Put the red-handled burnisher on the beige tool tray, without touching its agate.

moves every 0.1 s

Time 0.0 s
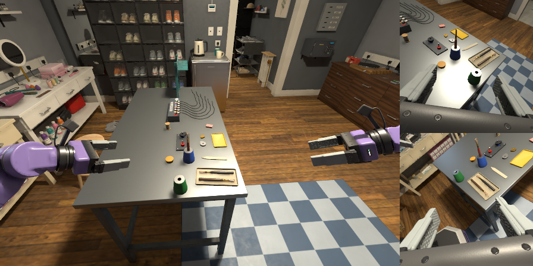C537 R583590344421553529546521586094e627553249 L437596350565548559566504425094e370602251

R502501504 L501502503500500500497
L505503506500499500500
L510506510499495500493
L518511519499490500500
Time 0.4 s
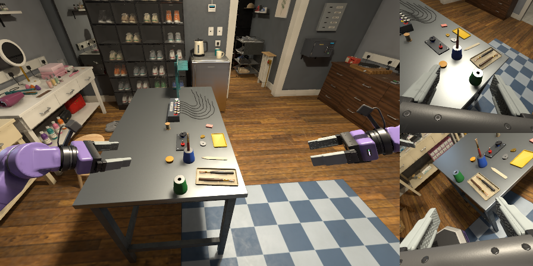C537 R583590344421554529546521586094e627553249 L438597352563548561568504427084e370601251

L526517527498484499493
L534521533498481499500
R502502504 L539523536498480499500
L539523536498479500492
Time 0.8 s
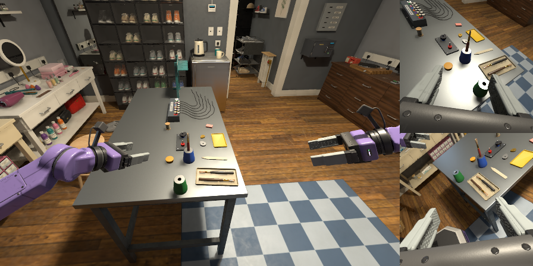C537 R583590344421554530546521586094e627553249 L449604362548549572582502443069e368587261

L539523535499480500500e515433550
L539523534499480500493e528442556
L542525536499480500500
L545526538499479499494
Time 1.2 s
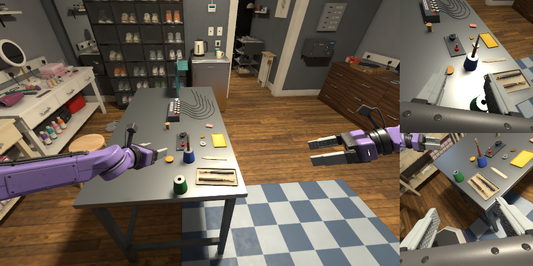C537 R583590344421554530546521586094e627553249 L462612373530551580593502464056e378563283

L546528540499478499500
L546529541499479499495
L541531541499481499500
L535533540499483500500
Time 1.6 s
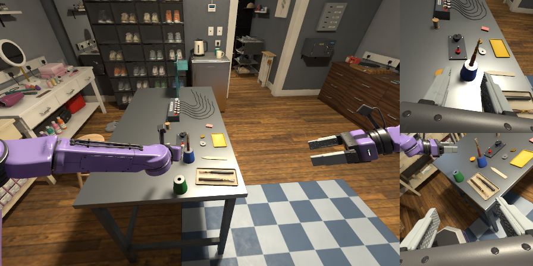C537 R583590344421554530546521586094e627553249 L477621386511553584599500487051e402558306

L523530534499487500500
L514525527
L505516517500496500500
hold
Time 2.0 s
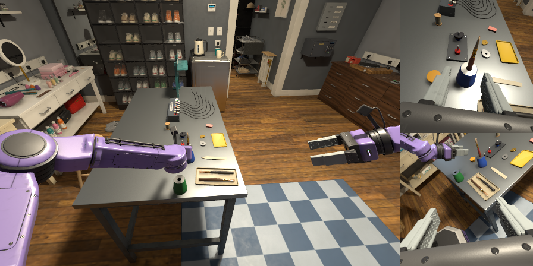C537 R583590344421554529546521586094e627553249 L481629394503553585600500496051e416562314

hold
hold
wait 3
R502501503 L501502503
L501503504
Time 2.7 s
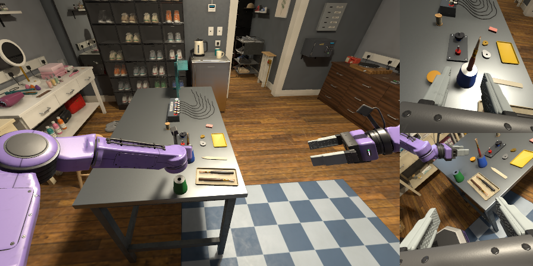C537 R583590344421554529546521586094e627553249 L482629394503553585600500496051e416563315

L501504505
hold
hold
hold
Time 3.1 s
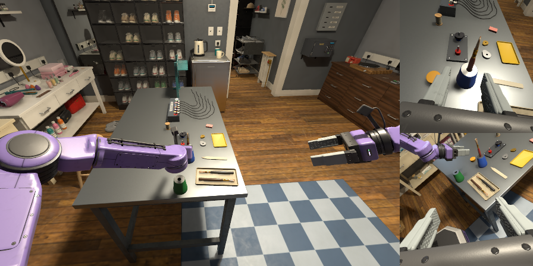C537 R583590344421554529546521586094e627553249 L482629395503553585600500496051e417563315

L502506507500500500496
L505511512500500500491
L508518519
L510523524500500500496
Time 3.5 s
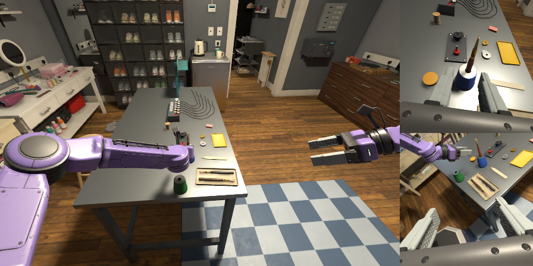C537 R583590344421554530546521586094e627553249 L483633399503553585600500496038e419566317

L509524526
L507522526500501500495
L504519524
L503516523500500500497
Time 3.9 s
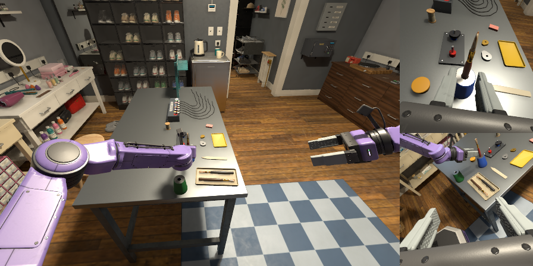C537 R583590344421554530546521586094e627553249 L485639406503553585600500496030e425572319

L502514520
L502512518
L501509512
L501505508
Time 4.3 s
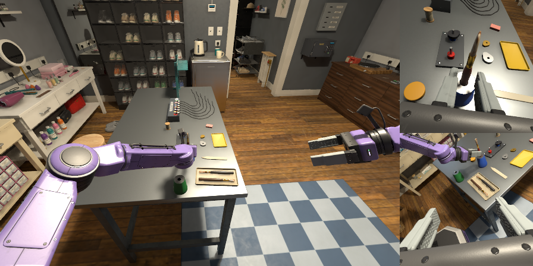C537 R583590344421554529546521586094e627553249 L486643411503553585600500496030e429576320

hold
L500502503500500500494
hold
hold
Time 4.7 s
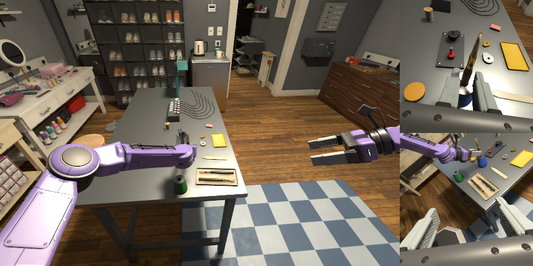C537 R583590344421554529546521586094e627553249 L486643411503553585600500496024e429577320

hold
L501502503499500500476
hold
hold
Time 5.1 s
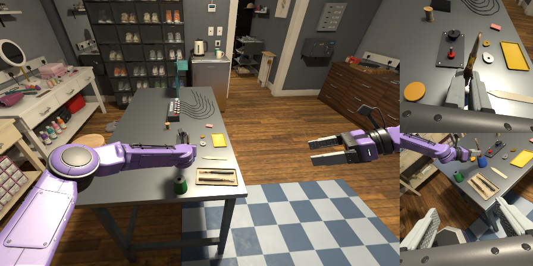C537 R583590344421554529546521586094e627553249 L486643411503553585600500496012e429577320

hold
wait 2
L500496503
L500488503
L500477503
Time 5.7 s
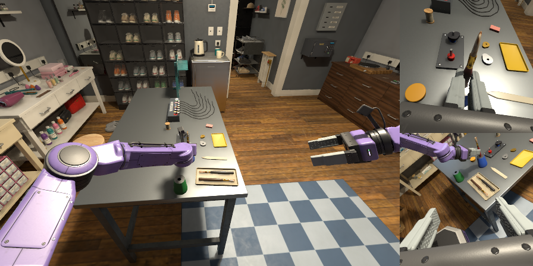C537 R583590344421554529546521586094e627553249 L486640411503553585600500496012e428576320

L501469503500500500500
L501462503
L501459502
L502462501498498498500
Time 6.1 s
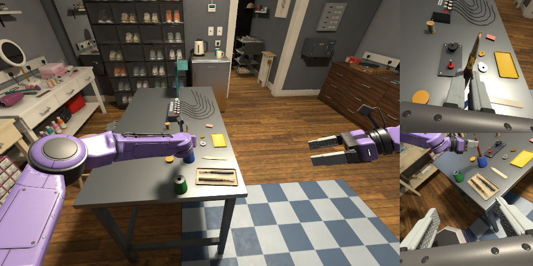C537 R583590344421554529546521586094e627553249 L486627411503553585600500496012e426569319

L504468499495496496500
L507479497492492493500
L510488495490490492500
L512496493488487490500
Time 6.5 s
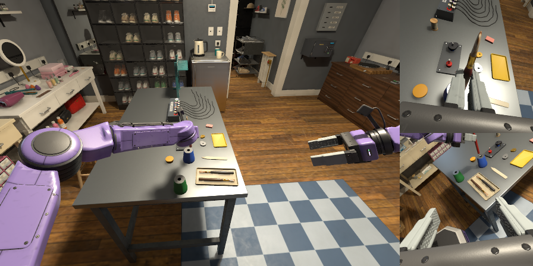C537 R583590344421554529546521586094e627553249 L488619409500560580599492506012e427564318

L512501492487486489500
L513504491487485488500
L513507491487485488500
L514509491486485488500
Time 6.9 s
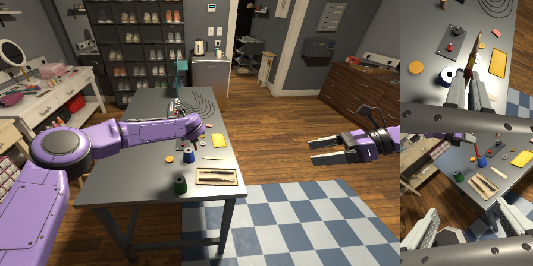C537 R583590344421554529546521586094e627553249 L492620405497572570595480525012e431564319

L514511491486486488500
L515511491486486488500
L514511491487486488500
L515512490486485488500
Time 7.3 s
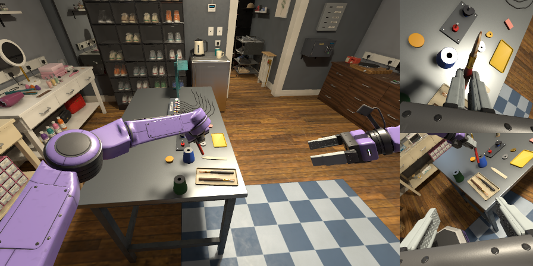C537 R583590344421554529546521586094e627553249 L496623401497583556586473544012e436566319

L514513491486485488500
L515513491486485488500
L515514492487486488500
L516515491487486487500
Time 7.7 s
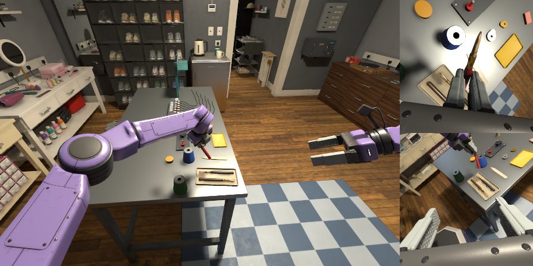C537 R583590344421554529546521586094e627553249 L501627396501591542572470563012e441569320

L516516491487486487500
L516516492487485487500
L517516492486485488500
L517516493486485488500
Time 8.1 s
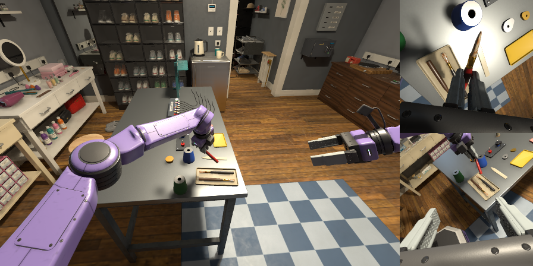C537 R583590344421554530546521586094e627553249 L506632392509596528555472579012e444574321

L517517493486486488500
L517517493487486488500
L517518493487486488500
L517518493487485488500
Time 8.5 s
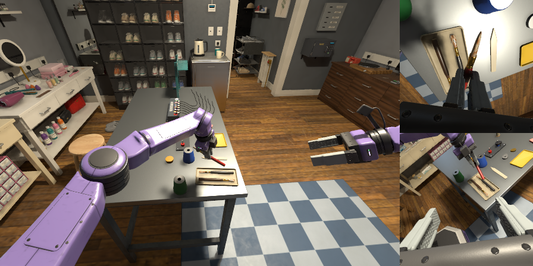C537 R583590344421554529546521586094e627553249 L511638388519597515537479590012e447579321

L517519493487485487500
L517519493487485487500
L517519494487486487500
L516519495487487488500
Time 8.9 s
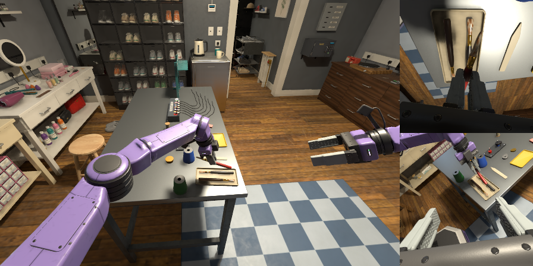C537 R583590344421554529546521586094e627553249 L516644384532595505518489598012e448584320

L515518496488488490500
L513515499491490492500
L510511501493493494500
L506508503
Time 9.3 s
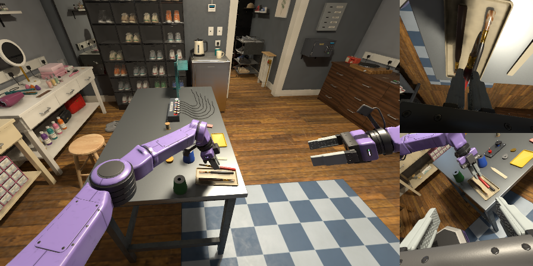C537 R583590344421554529546521586094e627553249 L520648382540592499506498600012e448589320

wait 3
L502502506
hold
L502502505
hold
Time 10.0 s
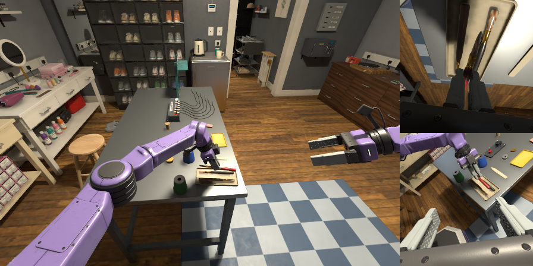C537 R583590344421554529546521586094e627553249 L520648381541591498506499600012e449590320

L502502505
hold
hold
L502509507500499500500
L501517508
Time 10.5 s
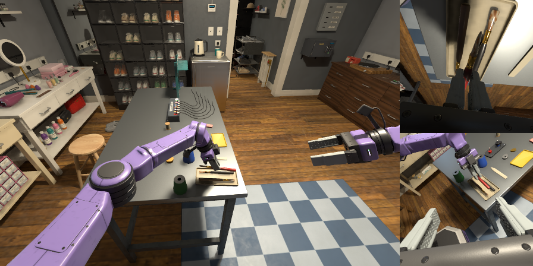C537 R583590344421554529546521586094e627553249 L520649381541591499505499600012e448590320

L501525509
L501528510499499500500
L501526509
L501522508
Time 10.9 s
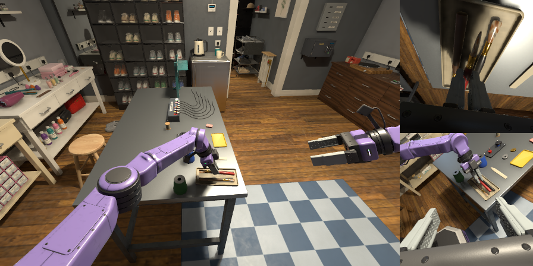C537 R583590344421554529546521586094e627553249 L520657382541591498504500600012e451594319

L502516508
L503514507
hold
L503507507500500501500
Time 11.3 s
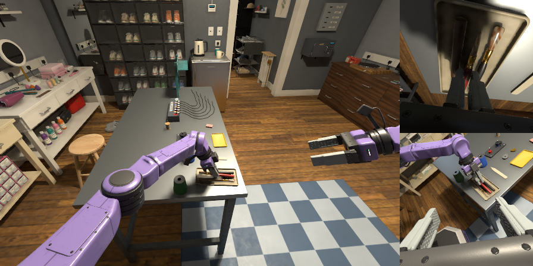C537 R583590344421554529546521586094e627553249 L520661382541591498504500600012e453596318

L502504508
hold
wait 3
L502503508500500500510
L503503508500500500504
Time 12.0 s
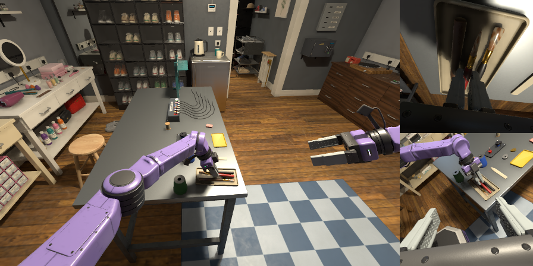C537 R583590344421554529546521586094e627553249 L520661382541591499504500600014e453596318

hold
L503503507
L501499507
L500492507
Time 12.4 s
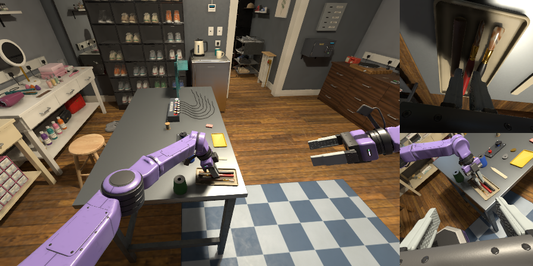C537 R583590344421554529546521586094e627553249 L520661382541591499504500600016e453596318

L497480507500500500515
L495467507
L492456506499500500525
L491448506
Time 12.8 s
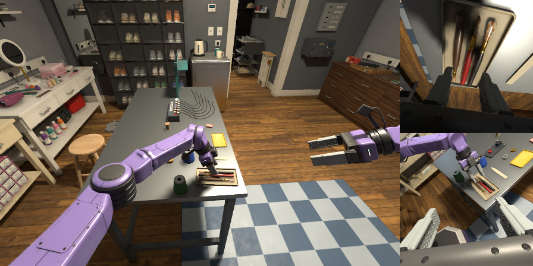C537 R583590344421554529546521586094e627553249 L518651382541591499504499600057e447591320

L490446506499501501520
L491448506
L493456505500501500508
L495467505
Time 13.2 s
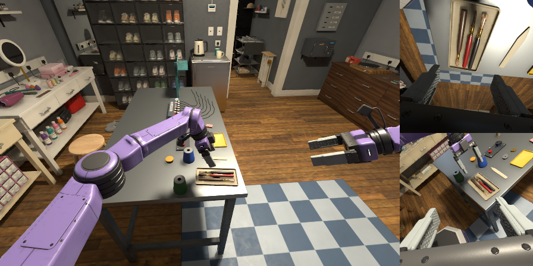C537 R583590344421553529546521586094e627553249 L514632383540592499504500600085e442582321

L498479505499500500500
L499490505
hold
hold
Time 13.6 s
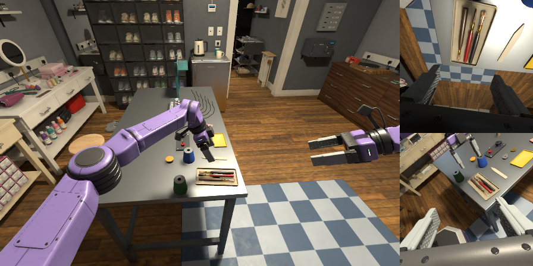C537 R583590344421554529546521586094e627553249 L513626382540591498504500600085e441579321

hold
hold
hold
hold
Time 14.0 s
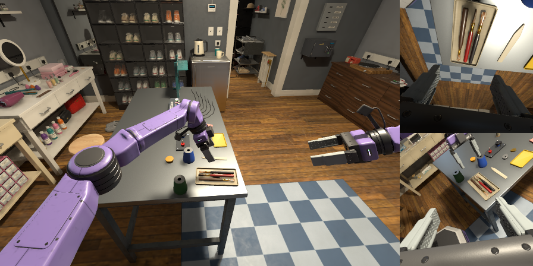C537 R583590344421554529546521586094e627553249 L513626382540591498504500600085e441579321

hold
hold
hold
hold
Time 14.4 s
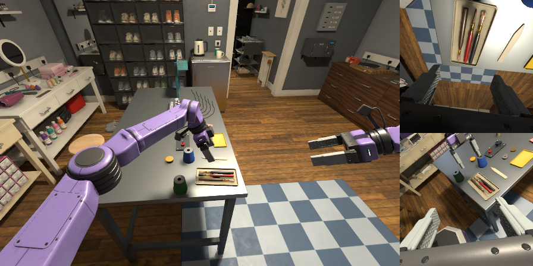C537 R583590344421554529546521586094e627553249 L513627382540591498504500600085e441579321

done
